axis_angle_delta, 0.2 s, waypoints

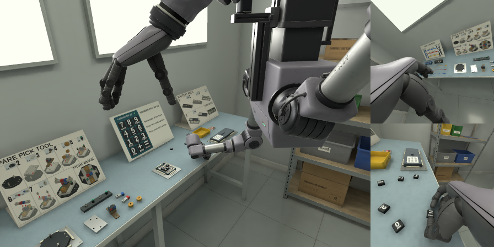R 273 -505 0, 22 -38 -90, -92 -38 -6, 11, tips 15 28 109, 22 65 110, 5 44 74, -11 40 66, -27 38 60. L 411 317 631, 0 0 -100, -100 0 0, 96, tips 15 12 123, 26 -105 124, 5 -106 125, -16 -106 122, -40 -102 103. Base. Camera 306 742 759, 5 -92 -39, -100 -4 -3

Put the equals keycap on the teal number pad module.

right position: 0.0 0.0 0.0; gripper: 0.6; thumb: 0.0 0.4 0.0; index: 0.0 -0.5 0.0; middle: 0.0 0.0 0.0; ring: 0.0 0.0 0.0; little: 0.0 0.0 -0.1
left position: 0.0 0.0 0.0
